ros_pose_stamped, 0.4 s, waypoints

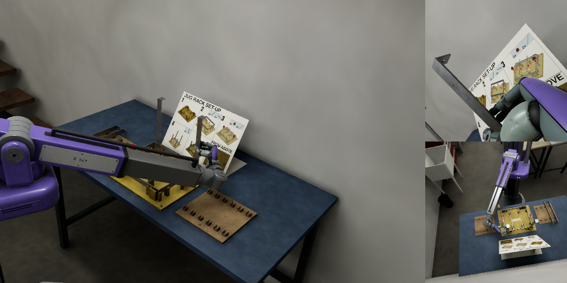R 786 86 157, -36 93 0, 92 35 15, 20, tips 15 30 122, 21 65 123, 4 65 123, -12 65 119, -28 78 107. Base. Camera -5 -1280 1105, 46 73 -50, 87 -49 9
pose: {position: {x: 0.7856, y: 0.0859, z: 0.1575}, orientation: {x: -0.355, y: -0.610, z: -0.444, w: 0.551}}
gripper: {position: 0.0197}
thumb: {thumb_x: 0.0149, thumb_y: 0.0301, thumb_z: 0.1221}
index: {index_x: 0.0209, index_y: 0.0648, index_z: 0.1231}
middle: {middle_x: 0.0043, middle_y: 0.0647, middle_z: 0.1231}
ring: {ring_x: -0.0120, ring_y: 0.0651, ring_z: 0.1189}
little: {little_x: -0.0279, little_y: 0.0785, little_z: 0.1071}
base: {forward: 0.0000, left: 0.0000, turn_left: 0.000}

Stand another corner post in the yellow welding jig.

pose: {position: {x: 0.7936, y: 0.0637, z: 0.1572}, orientation: {x: -0.357, y: -0.611, z: -0.443, w: 0.551}}
thumb: {thumb_x: 0.0148, thumb_y: 0.0302, thumb_z: 0.1221}
index: {index_x: 0.0209, index_y: 0.0645, index_z: 0.1235}
ring: {ring_x: -0.0120, ring_y: 0.0652, ring_z: 0.1189}
little: {little_x: -0.0279, little_y: 0.0745, little_z: 0.1073}
base: {forward: -0.0001, left: 0.0000, turn_left: 0.000}
